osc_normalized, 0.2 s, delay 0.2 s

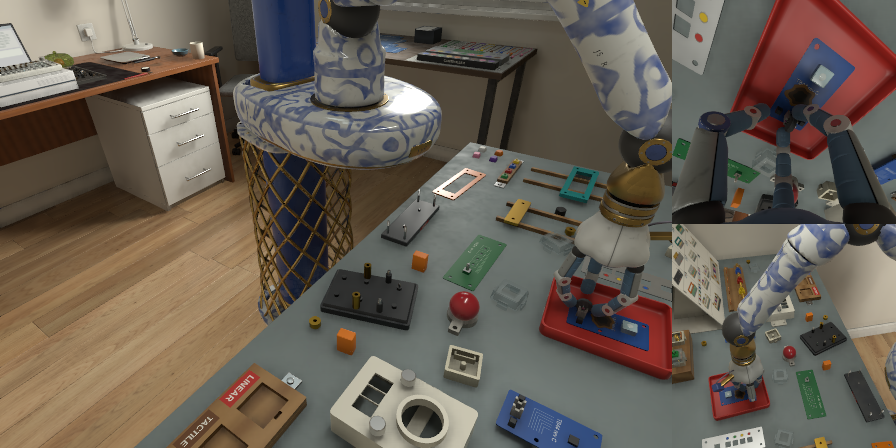R 583 20 32, -2 1 -100, 35 -94 -1, 29, tips 0 -27 146, 17 10 149, -18 9 149. Base. Camera 709 -555 480, -65 52 -56, 63 78 -2

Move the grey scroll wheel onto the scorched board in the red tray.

[0.001, 0.003, -0.004, 0.000, 0.000, 0.000, 0.62, 0.000, 0.000, 0.000, 0.010, 0.002, 0.007, -0.012, 0.005, 0.006, 0.000, 0.000, 0.000]
